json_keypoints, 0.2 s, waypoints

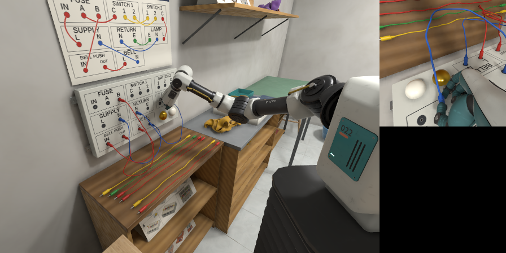R 503 -697 1031, 29 -83 -48, 43 56 -70, 2, tips 18 34 106, 19 57 108, 7 45 64, -10 42 57, -22 41 52. Base. Camera 423 307 1404, -4 -88 -47, -100 4 0
{"arm": {"points": [467.7, -597.7, 1088.5, 498.0, -703.0, 1038.5, 507.4, -690.8, 1023.2], "thumb": [18.0, 33.8, 106.3], "index": [19.0, 56.5, 108.1], "middle": [6.6, 44.5, 63.8], "ring": [-10.4, 42.4, 56.9], "little": [-21.8, 41.5, 51.8]}, "base": [0.0, 0.0, 0.000]}

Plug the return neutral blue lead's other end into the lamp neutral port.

{"arm": {"points": [468.4, -598.0, 1088.5, 499.2, -702.8, 1037.9, 507.8, -691.6, 1023.8], "thumb": [18.0, 41.8, 102.3], "index": [20.0, 48.5, 104.1], "middle": [6.6, 44.5, 63.0], "ring": [-10.4, 43.4, 55.9], "little": [-21.4, 41.4, 51.5]}, "base": [0.2, -0.2, 0.000]}
